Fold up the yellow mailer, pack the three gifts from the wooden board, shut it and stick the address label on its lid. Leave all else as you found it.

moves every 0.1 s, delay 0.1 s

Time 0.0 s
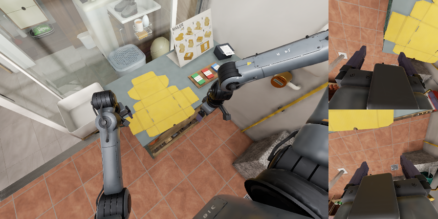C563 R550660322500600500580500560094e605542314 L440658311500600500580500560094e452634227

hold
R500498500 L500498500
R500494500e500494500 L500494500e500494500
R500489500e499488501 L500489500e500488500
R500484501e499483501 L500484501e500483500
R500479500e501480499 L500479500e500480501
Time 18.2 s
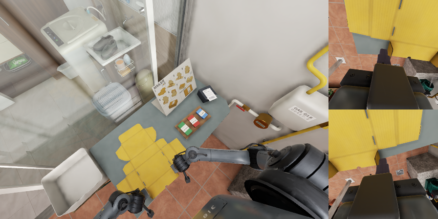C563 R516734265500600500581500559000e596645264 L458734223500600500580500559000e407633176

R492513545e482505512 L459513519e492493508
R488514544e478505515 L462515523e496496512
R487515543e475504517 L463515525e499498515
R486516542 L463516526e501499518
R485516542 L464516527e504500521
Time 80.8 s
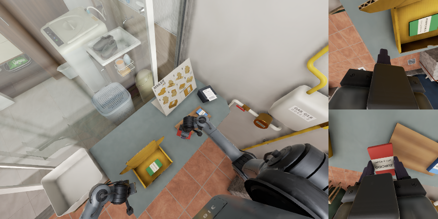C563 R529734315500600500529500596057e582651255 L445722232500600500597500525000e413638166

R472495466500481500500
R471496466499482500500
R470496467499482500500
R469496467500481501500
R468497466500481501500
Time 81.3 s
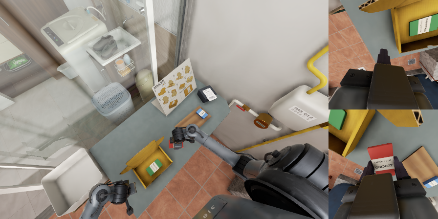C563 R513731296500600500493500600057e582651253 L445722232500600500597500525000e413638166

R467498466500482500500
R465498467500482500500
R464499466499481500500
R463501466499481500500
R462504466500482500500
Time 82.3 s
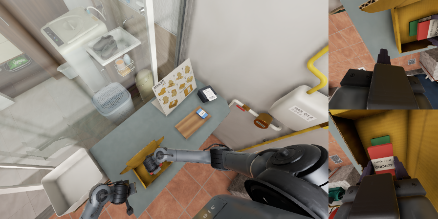C563 R477743262501600500435501576057e557652265 L445722232500600500597500525000e413638166

R499519500
R500508501
R500502500
R500501500
R500501500500500500500
hold
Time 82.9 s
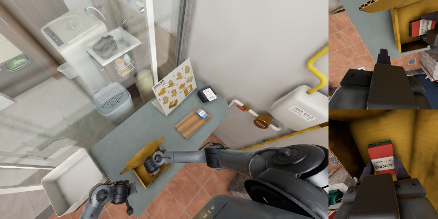C563 R476750261500600500435500576057e552651267 L445722232500600500597500525000e413638166

R501501500500500500512
hold
hold
hold
R500496500
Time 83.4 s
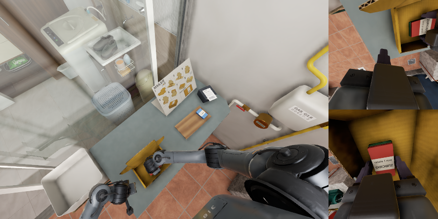C563 R476751261500600500435500576069e552651267 L445722232500600500597500525000e413638166

R499478500
R501460501500501500500
R511458510500506500500
R523465520500511500503
R532478528500514500500
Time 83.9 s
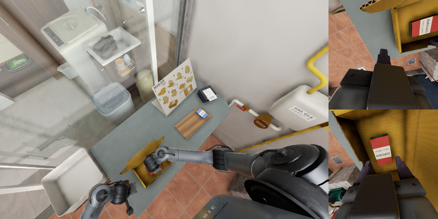C563 R479735264500600500440500580069e560652264 L445722232500600500597500525000e413638166

R536488531500517499505
R538495532500518499500
R537499532500518500500
R537501534500517500500
R537501535500517499500
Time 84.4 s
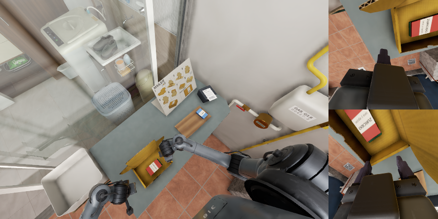C563 R499730282500600500468500595074e576652256 L445722232500600500597500525000e413638166

R536501536500517500500
R535501536500516500503
R535501537501515499500
R534502536501515499500
R534502537500515500500
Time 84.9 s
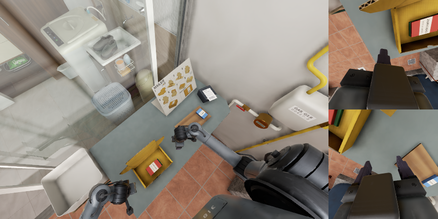C563 R519730302500600500499500600074e582651252 L445722232500600500597500525000e413638166

R534502537500515500500
R533502538500515500500
R533503539500514500500
R533503538500514500500
R533502538501514499500
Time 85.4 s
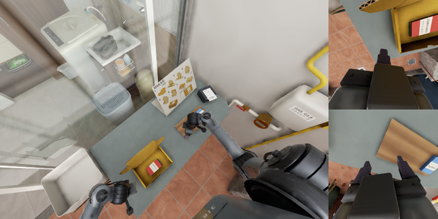C563 R539732323500600499527501596077e582651257 L445722232500600500597500525000e413638166

R533502538501514499500
R533502539500514500500
R533502539500514500500
R533502538501514500500
R533503538501514500500
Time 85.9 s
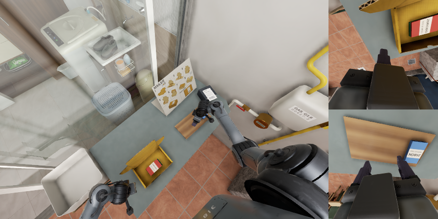C563 R557733344500600500553501585077e583648269 L445722232500600500597500525000e413638166

R533503538500514499500
R532502539500514499500
R530502536500513500500
R519501522501508500500
hold
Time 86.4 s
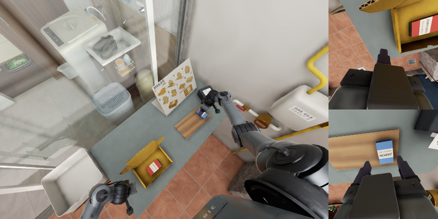C563 R575735364500600499572501569077e583640288 L445722233500600500597500525000e413638166

R500501498
hold
hold
hold
R499513500
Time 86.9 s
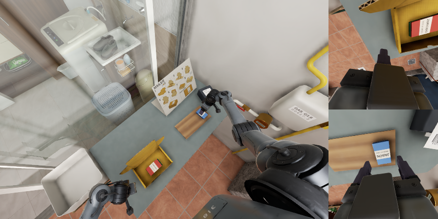C563 R575735364500600500573500568077e583639289 L445722232500600500597500525000e413638166

R499526501
R499530501
R500529501
R501524501
R501517500e479485523
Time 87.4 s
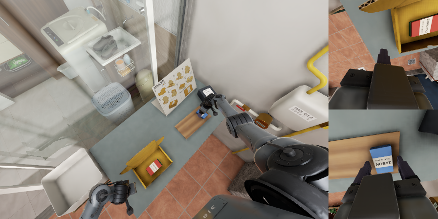C563 R575749364500600500573500569077e577635298 L445722232500600500597500525000e413638166

R500509499e487491513
Re495498503
hold
R500500500500501500460
R500500500500500500460
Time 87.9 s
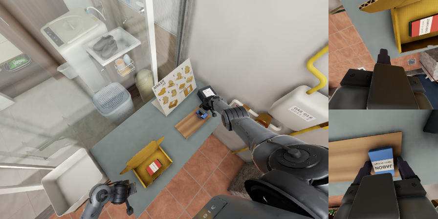C563 R575752364500600500573500568077e571631304 L445722232500600500597500525000e413638166

R500500500500500500460
hold
hold
R500500500500500500460
R500500500500500500460
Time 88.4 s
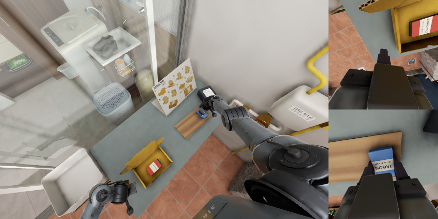C563 R575752364500600500573500568055e571631304 L445722232500600500597500525000e413638166

R500500500500500500490
R500500500500500500490
R500500500500500500490
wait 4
R499490500500499500500
R496482497500498500500
R495480491499497500500e528513476
R493480489499497501500e524509480
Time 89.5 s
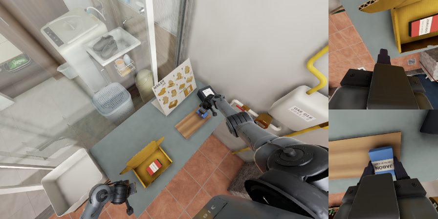C563 R574747363500600500572499570054e577635298 L445722232500600500597500525000e413638166

R484480481499493501500
R474483470500488500500
R468488462500486500500
R467491461499485500500
R467492462499485500500
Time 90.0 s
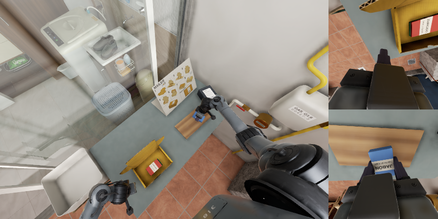C563 R563739351500600500560499580054e588642282 L445722232500600500597500525000e413638166

R466493461500485501500
R466494461500485501500
R466495461499485500500
R466495462499485500500
R467496462500485500500
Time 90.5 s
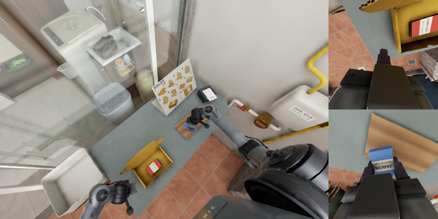C563 R544735330500600500534500594054e589646269 L445722232500600500597500525000e413638166

R467496462500485500500
R466495462500485500500
R465495463500484500500
R466496463499484500500
R465496463499484500500
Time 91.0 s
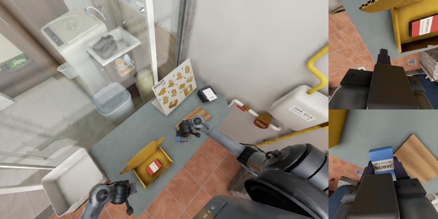C563 R524732307501600500502500600054e588648262 L445722232500600500597500525000e413638166

R464497463500484501500
R465497464500484501500
R465497464500484500500
R463498465500484500500
R463499465499483500500
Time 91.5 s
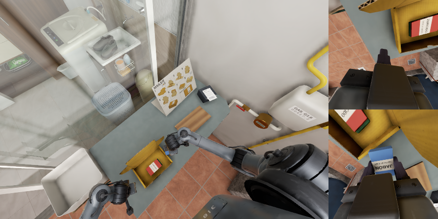C563 R503730286500600500471500596054e580650261 L445722232500600500597500525000e413638166

R463500466499483500500
R462502466500483500500
R463506466500483500500
R465512468500484501500
R473525475500489501500
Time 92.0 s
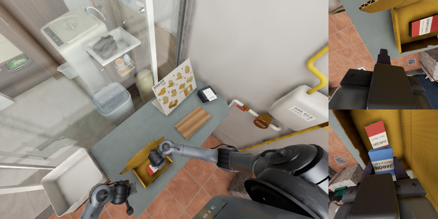C563 R482733267501600500441500581054e565652264 L445722232500600500597500525000e413638166

R483537484499495500500
R493532493
R498520499500500501500
R501509501
hold
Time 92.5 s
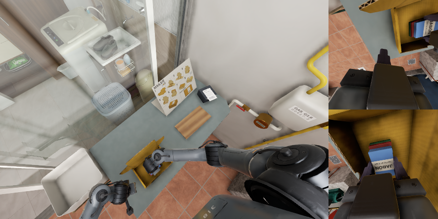C563 R476747261500600500435500576054e552650269 L445722232500600500597500525000e413638166

R500500500
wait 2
Re496497506
Re491494514
Re489493517
Re488493517
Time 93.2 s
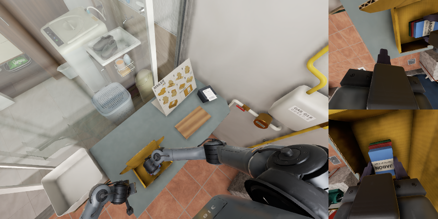C563 R476747261500600500435500576054e551649273 L445722232500600500597500525000e413638166

Re490494514
hold
hold
R500500499500500500512 L497497503505505500511
R500497499 L494494507511510499522
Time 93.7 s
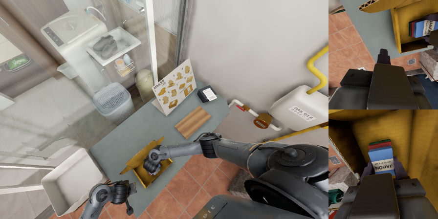C563 R476747262500600500435500576054e547647278 L445722232500600500597500525000e413638166

R500479499 L492493506513512499500
R502460502500500500507 L493493507514513499533
R508455510499500501500 L494493508514513499500
R516459516498500502489e524500506 L493492508513512499519
R522464522498500503500 L493492508513512499500
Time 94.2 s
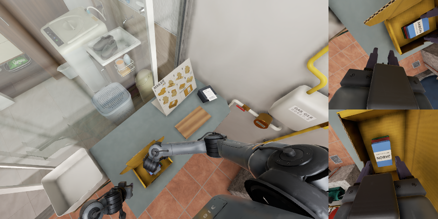C563 R477735262499600499435500576066e554648279 L442719236504598520600495505032e405629153

R525468525497500503493 L493492508514512499510
R528471527496500503500e531489520 L494492507514512499500
R528472529497499504493e532479535 L494492507514512499511
R526473532497500504500e532469544 L494492508514512499500
R523474533496500504495e530463544 L493492507513512499511
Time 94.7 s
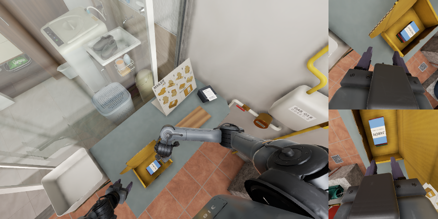C563 R490716275492600494435499576042e571642289 L438715240513590542598495480061e401620145

R514475537495500505500e524461541 L493491506513512499500
R503478540495500505500e515463536 L494492506512511499500
R488484540495500505500e500475525 L496495503508506500500
R478490536496500505500
R483496521 L500500499500500500500
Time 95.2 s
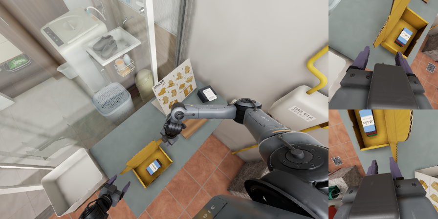C563 R496703297482597487435499576036e580624309 L434710244525577558591502459076e399616141

R494499507
hold
R500500500500500500500
hold
hold
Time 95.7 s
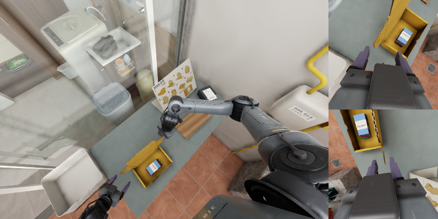C563 R491701302480597485435498576036e578623311 L434710244525577558591502459076e399615141

hold
Re501507493
Re501513488
hold
Re501504496
hold
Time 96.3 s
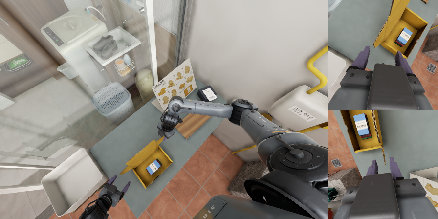C563 R491702302480597484435499576036e578626308 L434710244525577558591502459076e399615141

hold
R500500500
hold
R500502500 L501502501
R498511498e498500501 L504510507
R496520497e494500502 L506517513499500499500
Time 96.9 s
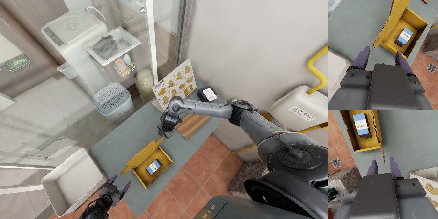C563 R491703302480597485435498576036e578627307 L435711244525577558591502459076e399616142

R495523497499500500500e493503499 L506519516
R494520497499500500500 L505516514
R498512498 L503509507
hold
R500500500 L500500500
